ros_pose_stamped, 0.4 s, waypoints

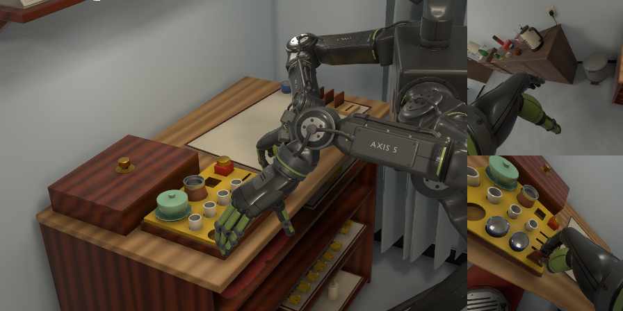R 389 -79 886, -3 -3 -100, 94 -35 -2, 1, tips 15 39 124, 23 54 126, 6 54 125, -10 43 56, -22 42 51. L 341 490 1097, 0 0 -100, -92 -38 0, 96, tips 15 12 123, 21 -106 124, 4 -106 125, -13 -107 122, -28 -104 102. Base. Camera 185 1368 1750, 18 -86 -49, -98 -18 -6
right_pose: {position: {x: 0.3890, y: -0.0789, z: 0.8857}, orientation: {x: 0.822, y: 0.569, z: -0.024, w: 0.004}}
right_gripper: {position: 0.0005}
right_thumb: {thumb_x: 0.0147, thumb_y: 0.0388, thumb_z: 0.1240}
right_index: {index_x: 0.0230, index_y: 0.0543, index_z: 0.1255}
right_middle: {middle_x: 0.0061, middle_y: 0.0543, middle_z: 0.1255}
right_ring: {ring_x: -0.0099, ring_y: 0.0434, ring_z: 0.0556}
right_little: {little_x: -0.0217, little_y: 0.0420, little_z: 0.0506}
left_pose: {position: {x: 0.3412, y: 0.4896, z: 1.0968}, orientation: {x: 0.832, y: -0.555, z: 0.000, w: 0.000}}
left_gripper: {position: 0.0960}
left_thumb: {thumb_x: 0.0150, thumb_y: 0.0120, thumb_z: 0.1231}
left_index: {index_x: 0.0211, index_y: -0.1057, index_z: 0.1242}
left_middle: {middle_x: 0.0040, middle_y: -0.1062, middle_z: 0.1253}
left_ring: {ring_x: -0.0125, ring_y: -0.1069, ring_z: 0.1215}
left_little: {little_x: -0.0281, little_y: -0.1044, little_z: 0.1022}
base: {forward: 0.0000, left: 0.0000, turn_left: 0.000}

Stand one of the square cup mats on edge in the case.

right_pose: {position: {x: 0.3874, y: -0.0807, z: 0.8816}, orientation: {x: 0.821, y: 0.570, z: -0.007, w: -0.008}}
right_gripper: {position: 0.0000}
right_thumb: {thumb_x: 0.0172, thumb_y: 0.0584, thumb_z: 0.1162}
right_index: {index_x: 0.0210, index_y: 0.0435, index_z: 0.1213}
right_middle: {middle_x: 0.0051, middle_y: 0.0443, middle_z: 0.1203}
right_ring: {ring_x: -0.0100, ring_y: 0.0437, ring_z: 0.0553}
right_little: {little_x: -0.0213, little_y: 0.0420, little_z: 0.0506}
left_pose: {position: {x: 0.3408, y: 0.4893, z: 1.0971}, orientation: {x: 0.832, y: -0.555, z: 0.000, w: 0.000}}
